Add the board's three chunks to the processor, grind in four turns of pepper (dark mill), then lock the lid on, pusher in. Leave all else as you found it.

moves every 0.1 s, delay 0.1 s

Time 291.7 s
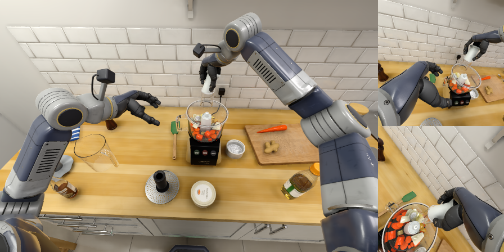C546 R523581381500600502464498593040t515519625i524574625m505574625r490540566l479539559e586564309 L478583343574567510514500401075t515498625i524408625m506408626r490460566l479461560e399604276 E502546

hold
Rt500502499m500483493
hold
hold
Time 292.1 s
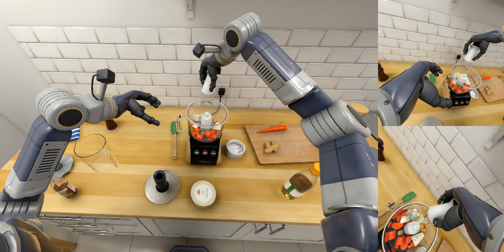C546 R523581381500600502465498594040t515519624i524574625m506574625r490540566l479539559e586564309 L478583343574567510514500401075t515498625i524408625m506408626r490460566l479461560e399604276 E502546

hold
hold
hold
Rt500502500
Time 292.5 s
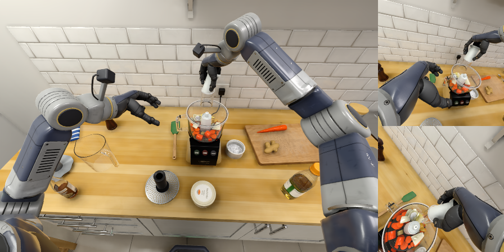C546 R523581381500600502465498594040t515519624i524574625m506574625r490540566l479539559e586564309 L478583343574567510514500401075t515498625i524408625m506408626r490460566l479461560e399604276 E502546

hold
hold
hold
Rt501502501
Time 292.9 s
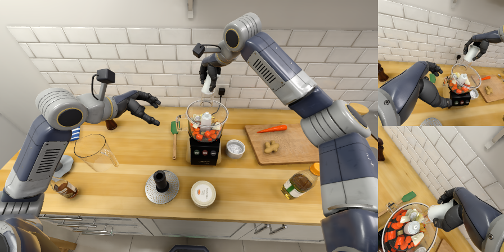C546 R523581381500600502465498594040t515519624i524574625m506574625r490540566l479539559e586564309 L478583343574567510514500401075t515498625i524408625m506408626r490460566l479461560e399604276 E502546

hold
Rr500501504
hold
hold
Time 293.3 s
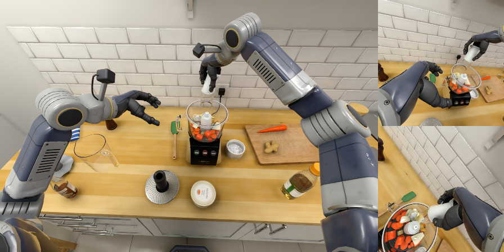C546 R523581381500600502465498593040t515519625i524574625m506575625r490540566l479539559e586564309 L478583343574567510514500401075t515498625i524408625m506408626r490460566l479461560e399604276 E502546

Rt500502499
hold
Rm500482493
hold
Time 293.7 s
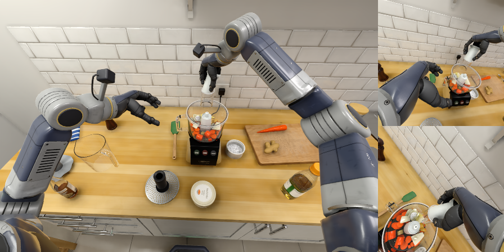C546 R523581381500600502464498593040t515519624i524574625m506575625r490540566l479539559e586564309 L478583343574567510514500401075t515498625i524408625m506408626r490460566l479461560e399604276 E502546

hold
hold
R501500499500500500500
hold
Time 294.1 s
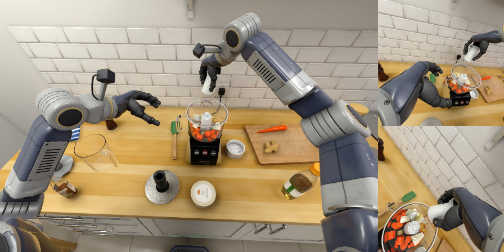C546 R523581381500600502464498593040t515519624i524574625m507574625r490540566l479539559e586564309 L478583343574567510514500401075t515498625i524408625m506408626r490460566l479461560e399604276 E502546

Rt500502500m498483493
hold
Rr499502503
R501499498500500500500
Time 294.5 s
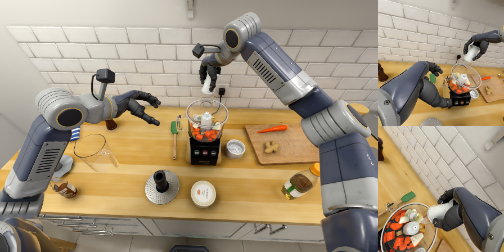C546 R523580381500600503464497593041t515518625i524574625m506574625r490540567l479539559e586564308 L478583342574567510514500401075t515498625i524408625m506408626r490460566l479461560e399604275 E502546

Rt500503499
hold
Rm499484494
Rt500498500i500506500m499491495r500501502
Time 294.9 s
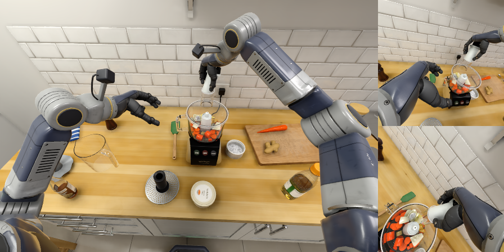C546 R523580381500600503464497593041t515518624i524574625m506573625r490540568l479539560e586564308 L478583342574567510514500401075t515498625i524408625m506408626r490460566l479461560e399604275 E502546

Rt501487500i500514500m499501497r500501501
Rt501479500i500518500m499510498
Rt500483500i500513500m500512499
Rt500493500m500513501
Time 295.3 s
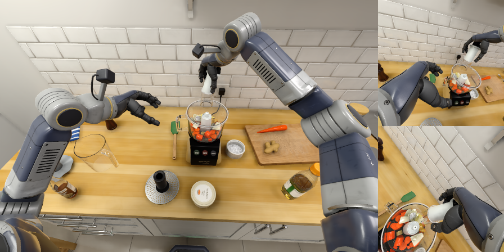C546 R523580381500600503464497593068t515502624i524591626m505580623r490541568l479539560e586564308 L478583342574567510514500401075t515498625i524408625m506408626r490460566l479461560e399604275 E502546

Rm501511502
Rt500501500m501508502
Rr500500499
R501501498
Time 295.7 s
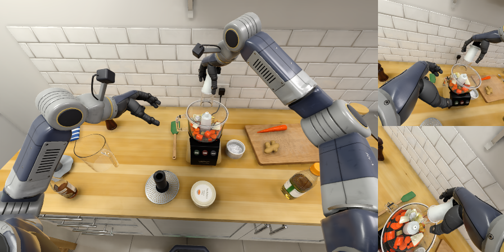C546 R523580381500600503464497593080t515499624i524594626m506594625r490541568l479539560e586564308 L478583343574567510514500401075t515498625i524408625m506408626r490460566l479461560e399604275 E502546

R502503497498500501500
R502503496496499502500r500499499
R503500497
R503497499498500500500r500499498
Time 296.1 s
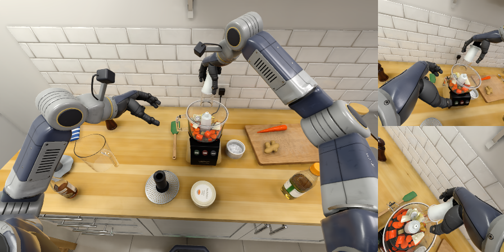C546 R523580380499600501464499593080t515499624i524594626m506594625r490541568l479539560e586564309 L478583343574567510514500401075t515498625i524408625m506408626r490460566l479461560e399604276 E502546

R504494500
R504490501499500501500t500504500i500496500m500496500
R504489501498500502500t500505501i500499500m500498500
R504490502497500504500t500501500m500499500
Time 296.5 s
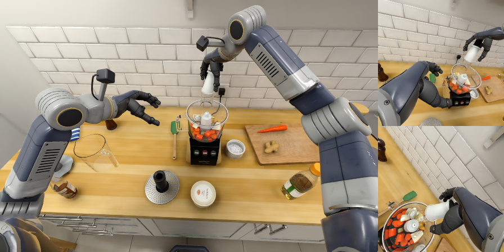C546 R525577381498600498464501593076t515501624i524592626m506592625r490540566l479539559e585562309 L478583343574567510514500401075t515498625i524408625m506408626r490460566l479461560e399604275 E502546

R504492503495500506500t500502500i499500500m500499500
R505493503493500508500t500507500i500496500m500496500r500500499l500501499
R505493503492500509500t500501500i500498500m500498500r501500500l500501500
R505494503491500509500r500500501
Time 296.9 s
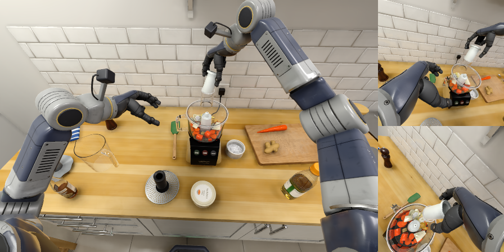C546 R526574382489599490463506593068t515506625i524590626m506590625r490540566l479539559e583561309 L478583343574567510514500401075t515498625i524408625m506408626r490460566l479461560e399604275 E502546

R504494503491500509500m500501500r500500501l500500501
R504494503492500509500
R504494503493500508500
R504495502494500507500
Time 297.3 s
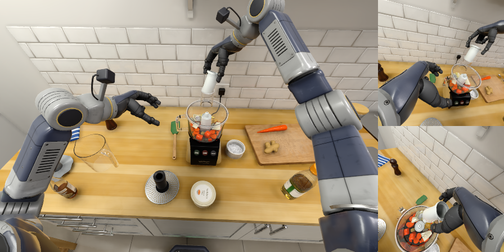C546 R527571384476594477462513592071t515504625i524590626m506590625r490540566l478539560e580559310 L478583343574567510514500401075t515498625i524408625m506408626r490460566l479461560e399604275 E502546

hold
R501499498499500501500
hold
hold
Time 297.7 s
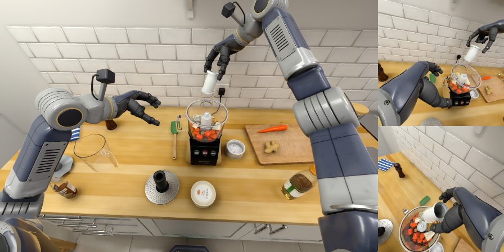C546 R528571384471592472461515591071t515504625i524590626m506590625r490540566l478539560e578557311 L478583342574567510514500401075t515498625i524408625m506408626r490460566l479461560e399604275 E502546

hold
hold
hold
hold
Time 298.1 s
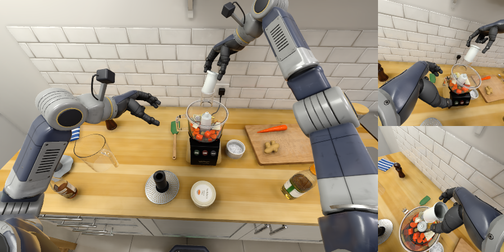C546 R528570384471592473461515591071t515504625i524590626m506590625r490540566l478539560e578557311 L478583343574567510514500401075t515498625i524408625m506408626r490460566l479461560e399604275 E502546

hold
hold
hold
hold
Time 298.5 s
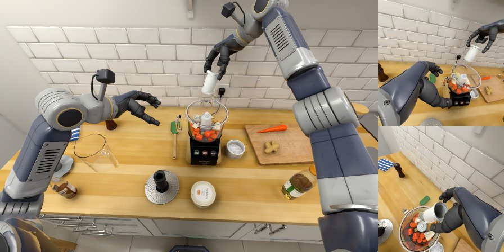C546 R528570384471592473461515591071t515504625i524590626m506590625r490540566l478539560e578557311 L478583342574567510514500401075t515498625i524408625m506408626r490460566l479461560e399604275 E502546

hold
hold
hold
hold
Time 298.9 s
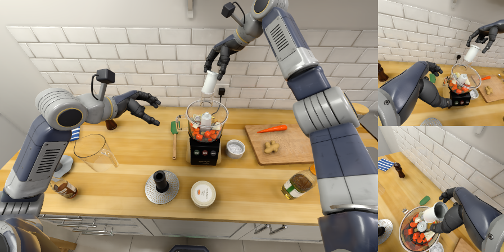C546 R528570384471592473461515591071t515504625i524590626m506590625r490540566l478539560e578557311 L478583342574567510514500401075t515498625i524408625m506408626r490460566l479461560e399604275 E502546

hold
hold
hold
hold
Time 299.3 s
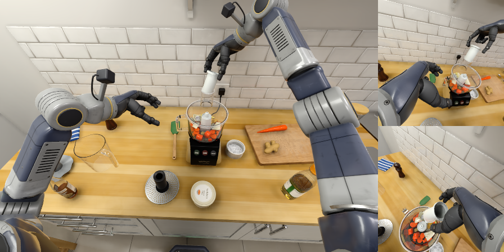C546 R528571384471592473461515591071t515504625i524590626m506590625r490540566l478539560e578557311 L478583342574567510514500401075t515498625i524408625m506408626r490460566l479461560e399604275 E502546

hold
hold
hold
hold
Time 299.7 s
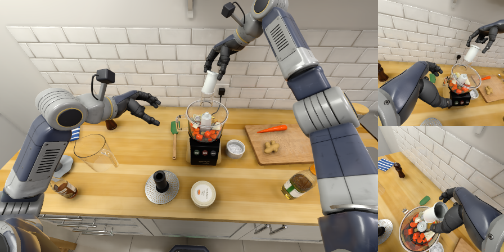C546 R528570384471592473461515591071t515504625i524590626m506590625r490540566l478539560e578557311 L478583342574567510514500401075t515498625i524408625m506408626r490460566l479461560e399604275 E502546

hold
hold
hold
hold
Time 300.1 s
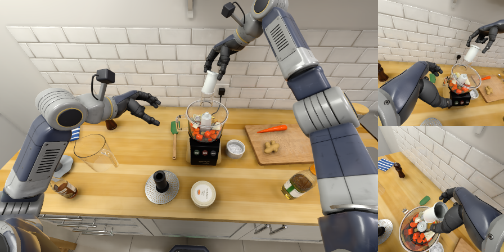C546 R528570384471592473461515591071t515504625i524590626m506590625r490540566l478539560e578557311 L478583342574567510514500401075t515498625i524408625m506408626r490460566l479461560e399604275 E502546

hold
hold
hold
hold
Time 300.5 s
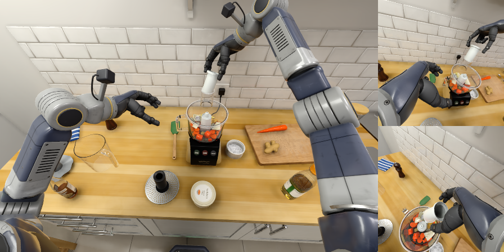C546 R528571384471592473461515591071t515504625i524590626m506590625r490540566l478539560e578557311 L478583342574567510514500401075t515498625i524408625m506408626r490460566l479461560e399604275 E502546

hold
hold
hold
hold
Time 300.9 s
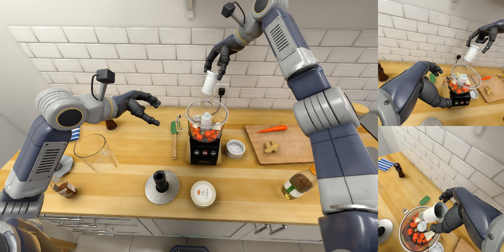C546 R528570384471592473461515591071t515504625i524590626m506590625r490540566l478539560e578557311 L478583342574567510514500401075t515498625i524408625m506408626r490460566l479461560e399604275 E502546

hold
hold
hold
hold
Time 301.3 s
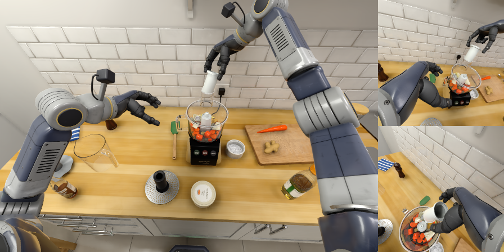C546 R528570384471592473461515591071t515504625i524590626m506590625r490540566l478539560e578557311 L478583342574567510514500401075t515498625i524408625m506408626r490460566l479461560e399604275 E502546

hold
hold
hold
hold
